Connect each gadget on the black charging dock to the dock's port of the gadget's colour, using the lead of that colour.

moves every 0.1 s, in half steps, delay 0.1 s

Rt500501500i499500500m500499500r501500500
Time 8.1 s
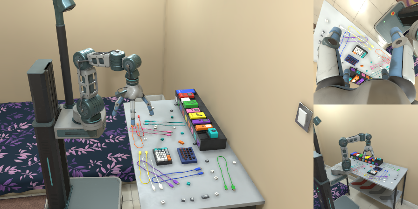C528 R476697598500600500494500600160t500407658i593500658m500593658r407500658e414641634

Rt500510501i498500500m500498500r502500500
Rt500520504i478500506m500478506r522500506
Rt500522504
Rt500522501i478500505m500478505r522500505
Rt500517499i478500503m500478503r522500503
Rt500515498i478500502m500478502r522500502
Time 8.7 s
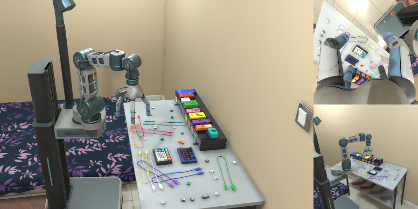C528 R476697598500600500494500600119t500433661i571500663m500571663r429500663e414641634

Rt500512497i478500501m500478501r522500501
Ri478500499m500478499r522500499
Ri478500498m500478498r522500498
Ri479500496m500479496r521500496
Ri480500495m500479495r520500495
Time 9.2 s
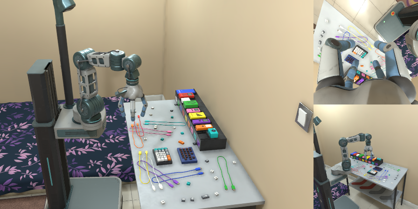C528 R475697598500600500494500600072t500448658i539500664m500539664r461500664e414641634

Ri485500496m500479494r515500496
Ri489500496m500480493r511500496
R500494500m500481491
R500480500i497500498m500481490r503500498e500482500
R500466500m500482489e500464500
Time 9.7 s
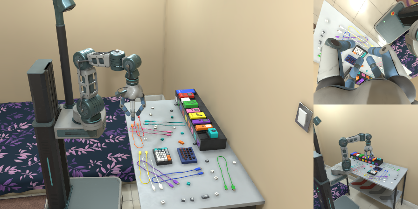C528 R475696598500600500494500600043t500448658i521500658m500510654r479500658e414640634

R500460500m500483488e500456500
R500468500m500484487e500464500
R500482500m500485486e500480500
Rm500486486
Rm500489487
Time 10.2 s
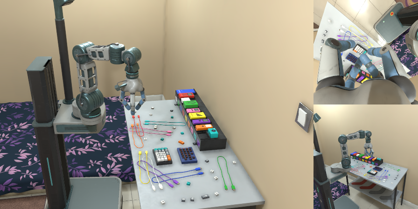C528 R475689598500600500494500600019t500448658i520500658m500486637r480500658e414632634

Rm500493489
Rm500496491
Rm500498493
Rm500498493 B507500500
Rm500498493 B521500500
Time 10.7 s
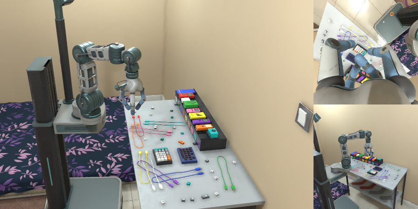C528 R475689598500600500494500600010t500448658i520500658m500477622r480500658e415633634

Rm500499493 B534500500
Rm500499493 B537500500
Rm500500493 B529500500
R496498500m500500493 B513500499
Rm500500493
